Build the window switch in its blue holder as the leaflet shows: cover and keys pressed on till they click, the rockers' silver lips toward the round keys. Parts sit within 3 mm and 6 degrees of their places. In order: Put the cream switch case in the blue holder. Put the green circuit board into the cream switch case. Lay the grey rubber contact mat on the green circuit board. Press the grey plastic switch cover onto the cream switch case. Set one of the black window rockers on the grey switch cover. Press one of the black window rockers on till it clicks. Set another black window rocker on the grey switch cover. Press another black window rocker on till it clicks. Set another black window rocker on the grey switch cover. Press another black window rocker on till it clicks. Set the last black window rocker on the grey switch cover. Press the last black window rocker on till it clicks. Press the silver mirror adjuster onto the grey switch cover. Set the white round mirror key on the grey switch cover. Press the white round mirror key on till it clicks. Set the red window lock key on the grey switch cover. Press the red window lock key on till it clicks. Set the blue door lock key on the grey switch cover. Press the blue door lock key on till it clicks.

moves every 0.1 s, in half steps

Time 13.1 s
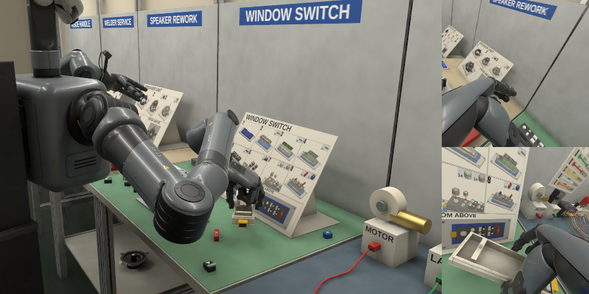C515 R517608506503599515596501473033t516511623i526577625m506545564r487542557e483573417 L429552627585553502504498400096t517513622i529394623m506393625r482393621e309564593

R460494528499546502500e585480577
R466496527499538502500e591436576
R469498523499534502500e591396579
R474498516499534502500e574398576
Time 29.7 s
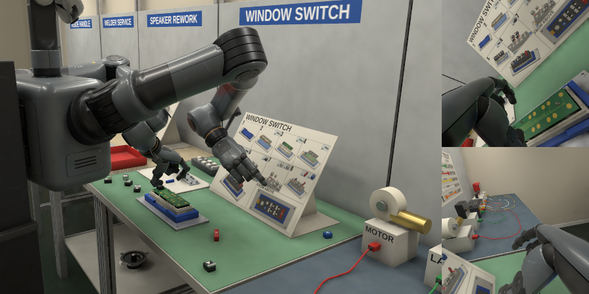C515 R523589507563577504508498400045t517504624i527588625m506544575r487540566e508508462 L462606545490597524426509433028t517484608i527423609m506456575r487460566e415528592

L495464504475502480500
L494462505467504474500
L494458505460504470500
L494456505460502467500
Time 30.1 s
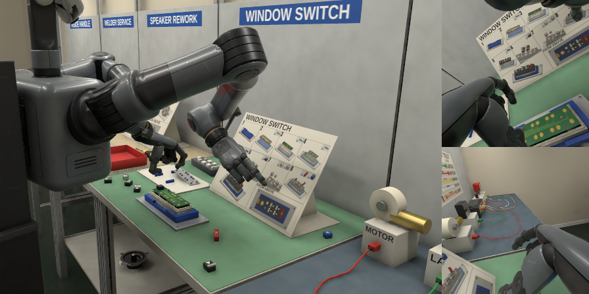C515 R523589507563577504508498400045t517504624i527588625m506544575r487540566e508508462 L462599545507600501426506433028t517484608i527423609m506456575r487460567e401526604

L494458505460502467500
L497458505457504467500
L497458505457504467500
L494460505459504468500e389532529
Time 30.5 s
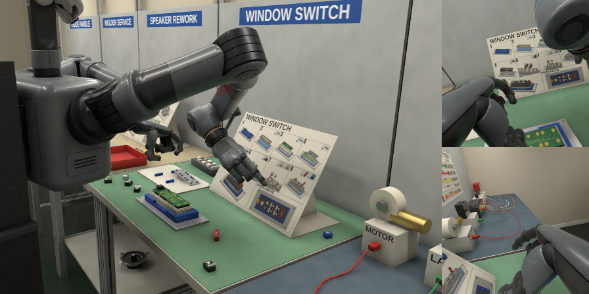C515 R523589507563577504508498400045t517504624i527588625m506544575r487540566e508508462 L462589545531590471426503432028t517484608i527423609m506456575r487460567e378529614

L495464504460504470500e396540520
L498470503465502473500
L498476503472502480500
L499486502484502489500
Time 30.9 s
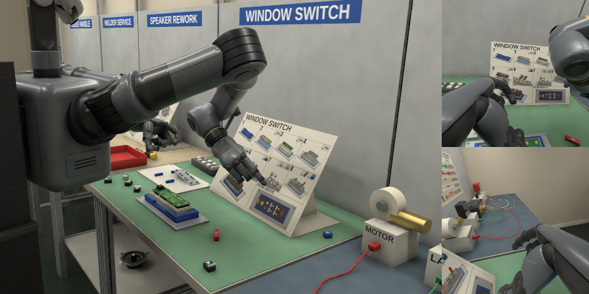C515 R523589507563577504508498400045t517504624i527588625m506544575r487540566e508508461 L461581546546573449426500433028t517484608i527423609m506456575r487460567e360535617

hold
hold
hold
hold
R500496500e500494500 L500496500e503496500
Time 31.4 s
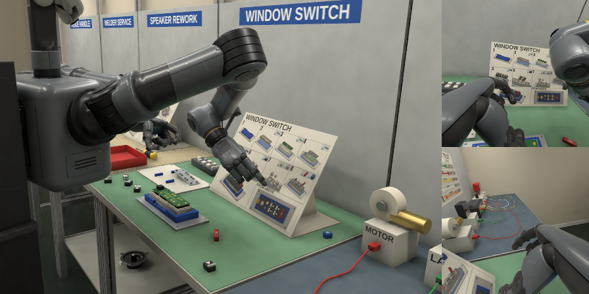C515 R523589507563577504508498400045t517504624i527588625m506544575r487540566e508508462 L461580546547570447425500433028t517484608i527423609m506456575r487460567e358535617

R500484500e500482500 L500484500e502484501
R500468500e500468500 L500468500e500468500
R498454499e499460494 L500454500e500458500
R498452499e499458494 L498452499e500456500
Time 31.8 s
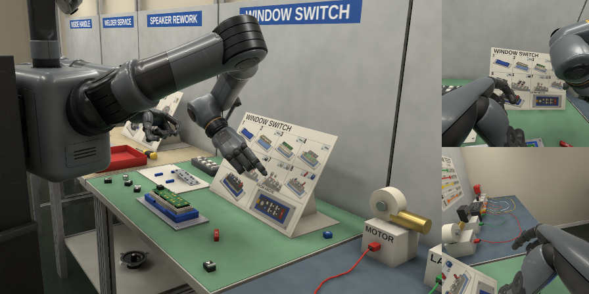C515 R523581507563577504508498400045t517504624i527588625m506544575r487540566e508502461 L461572546547570447425500433028t517484608i527423609m506456575r487460567e358529617

R498456499e500458497 L500456500e500458500
R500460500e500460500 L500460500e500460500
R500462500e500462500 L500462500e500462500
R500462500e500462500 L500462500e500462500
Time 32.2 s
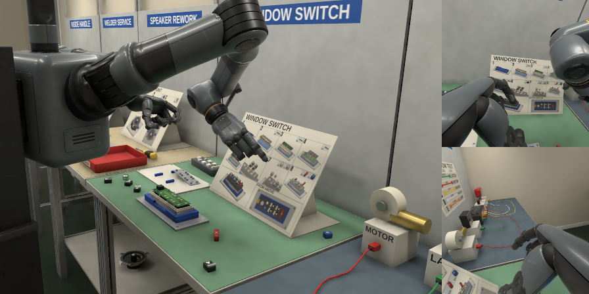C515 R523572507563577504508498400045t517504624i527588625m506544575r487540566e508494461 L461563546547570447425500433028t517484608i527423609m506456575r487460567e358520617

R500466500e500462503 L500466500e500464500
R500476500e503466510 L500476500e502470501
hold
hold
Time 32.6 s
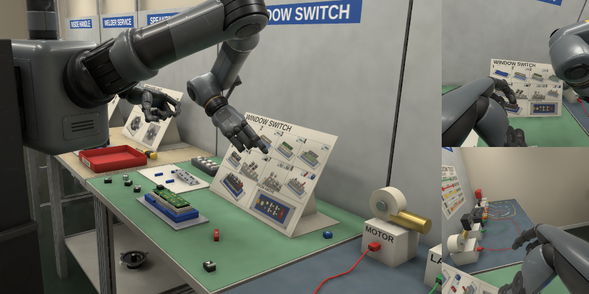C515 R523568507563577504508498400045t517504624i527588625m506544575r487540566e508487462 L461559546547570447425500433028t517484608i527423609m506456575r487460567e358514617

hold
hold
hold
B500500497
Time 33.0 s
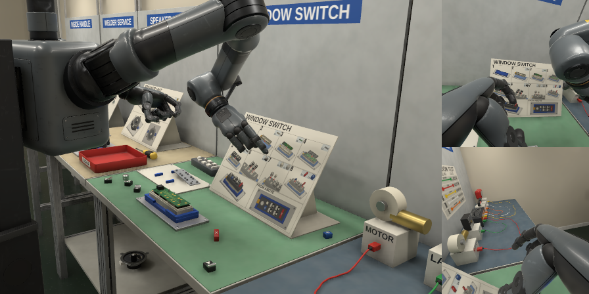C515 R523568507563577504508498400045t517504624i527588625m506544575r487540566e508487462 L461559546547570447425500433028t517484608i527423609m506456575r487460567e358514617

B500500486
B500500467
R502500497 L502500497 B500500450
R503502492 B500500439
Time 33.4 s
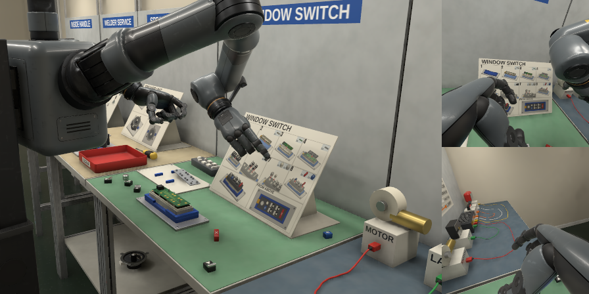C515 R524568492563577497497498400045t517504624i527588625m506544575r487540566e505487452 L467559538542570442419500442028t517484608i527423609m506456575r487460567e369514619

B500500437
B500500442
B500500453
B500500469
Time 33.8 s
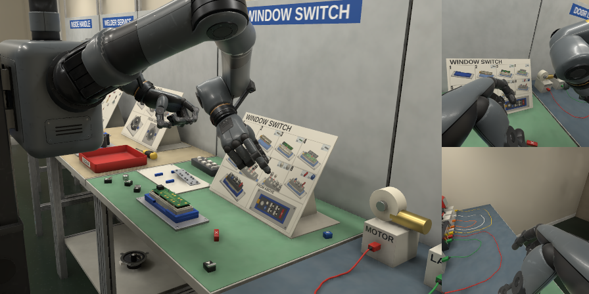C515 R522568469562577487481498402045t517504624i527588625m506544575r487540566e496487431 L473559523531570436410500456028t517484608i527423609m506456575r487460567e392514620

R498498506 B500500487
L498500503
hold
hold
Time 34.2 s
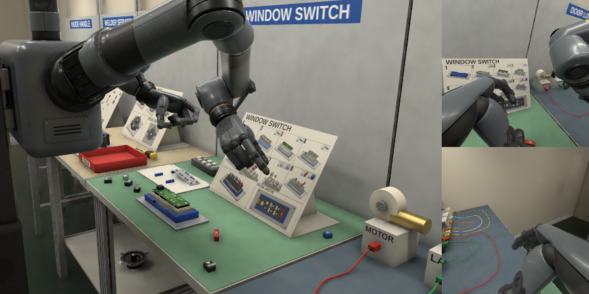C515 R522568468562577486480498402045t517504624i527588625m506544575r487540566e495487429 L473560523531570436410500457028t517484608i527423609m506456575r487460567e395514620

hold
hold
hold
Le505480496
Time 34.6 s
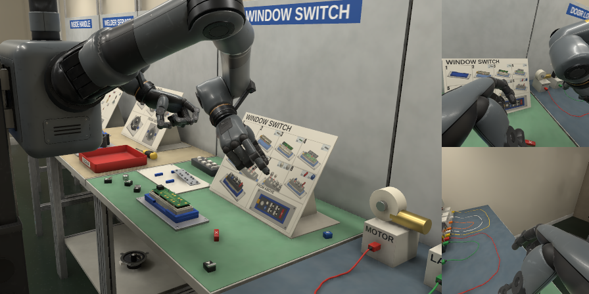C515 R522568468562577486480498402045t517504624i527588625m506544575r487540566e495487429 L473560523531570436410500457028t517484608i527423609m506456575r487460567e394514620

Le506462495
Le505456493
Le506460492
hold
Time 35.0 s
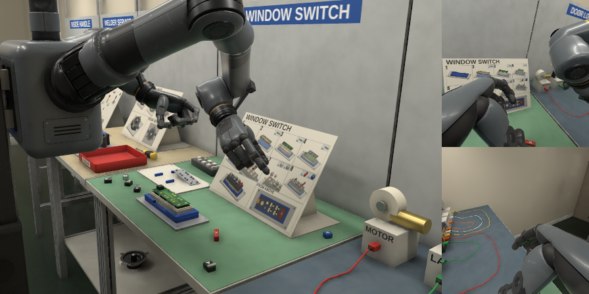C515 R522568468562577486480498402045t517504624i527588625m506544575r487540566e495487429 L473559523531570436410500457028t517484608i527423609m506456575r487460567e396506619

hold
hold
hold
hold
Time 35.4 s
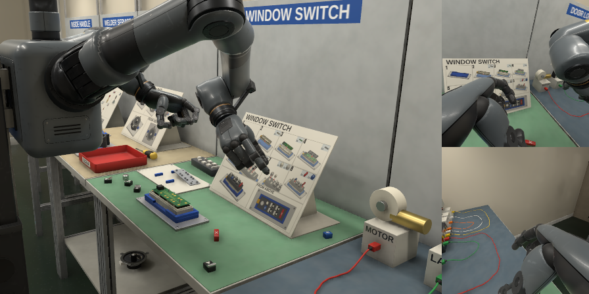C515 R522568468562577486480498402045t517504624i527588625m506544575r487540566e495487429 L473560523531570436410500457028t517484608i527423609m506456575r487460567e396505619

L498478499502486501500
L497456505506472502500
L495448521509460504500
L494448540508452506500
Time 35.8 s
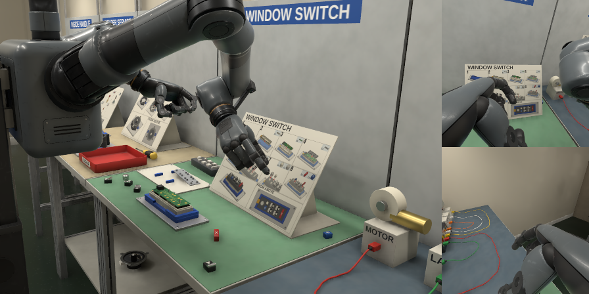C515 R522568468562577486480498402045t517504624i527588625m506544575r487540566e495487429 L473552525540573445419500441028t517484608i527423609m506456575r487460567e400501617

L493456559507448507500e510458482
L494470571509446509500e509462484
L495480577509446509500e509474487
L495486577508446510500e511480488
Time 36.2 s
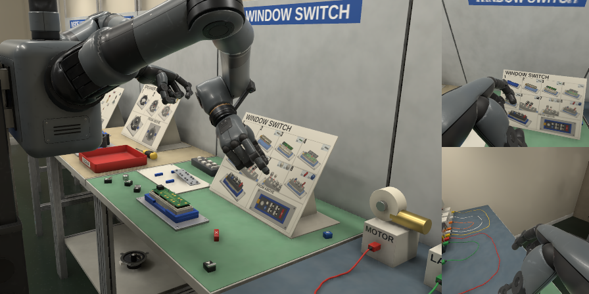C515 R522568468562577486480498402045t517504624i527588625m506544575r487540566e495487429 L472546541552579468448500415028t517484608i527423609m506456575r487460567e401493614

L496492578506444512500
L498494577505444511500
L499496578504444512500e510490492
L498498579502446514500e502474487
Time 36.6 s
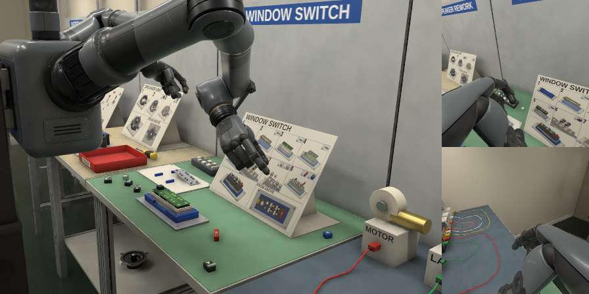C515 R522568468562577486480498402045t517504624i527588625m506544575r487540566e495487429 L472545558553584493487500401028t517484608i527423609m506456575r487460567e403491612

L498498579501446513500e497462483
L500498580499446512500e498462482
L501502579499446512500e500466483
L501506579498446510500e504474483
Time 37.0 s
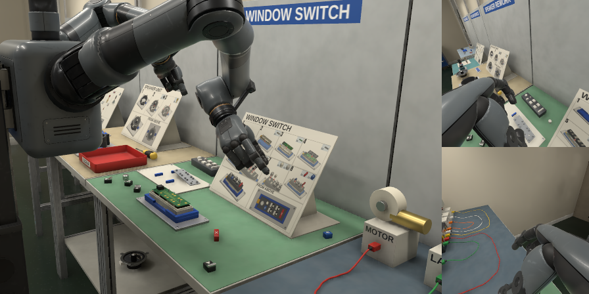C515 R522568468562577486480498402045t517504624i527588625m506544575r487540566e495487429 L472545577543589512527500404028t517484608i527423609m506456575r487460567e402483609

L500514576495446511500e509480484
L502524574495446511500e517484483
L502534570495446511500e524490483
L501544564493448510500e529498483
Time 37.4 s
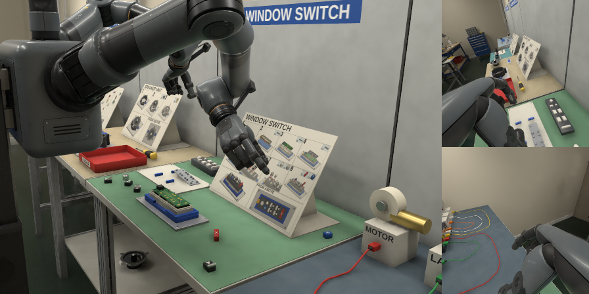C515 R522568468562577486480498402045t517504624i527588625m506544575r487540566e495487429 L472552595526594524567501426028t517484608i527423609m506456575r487460567e405480605

L501556554491448509500e535506485
L503564544491448506500e540524492
L503572534489448505500e542544500
L502578526488448504500
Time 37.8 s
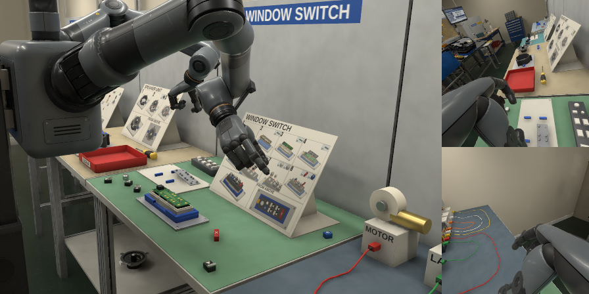C515 R522568468562577486480498402045t517504624i527588625m506544575r487540566e495487429 L472567604510596524591501459028t517484608i527423609m506456575r487460567e414485603

L502580518488448504500
L502580511489448502500
L501580508487448501500
L501580508487448498500
